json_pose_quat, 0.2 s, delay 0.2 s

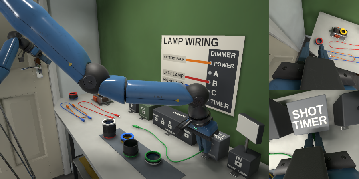R 439 -715 47, 30 -11 -95, -34 -94 0, 10. L 482 317 276, 70 -14 -70, -20 -98 0, 30. Base. Camera -184 -865 448, 77 57 -29, 59 -81 -2
{"right": {"position": [0.439, -0.715, 0.047], "rotation": [0.029, 0.972, -0.172, 0.160], "gripper": 0.010}, "left": {"position": [0.482, 0.317, 0.276], "rotation": [0.039, 0.917, -0.092, 0.387], "gripper": 0.030}, "base": [0.000, 0.000, 0.000]}

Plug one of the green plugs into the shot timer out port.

{"right": {"position": [0.437, -0.714, 0.048], "rotation": [0.030, 0.971, -0.171, 0.165], "gripper": 0.000}, "left": {"position": [0.483, 0.317, 0.276], "rotation": [0.040, 0.917, -0.093, 0.386]}}
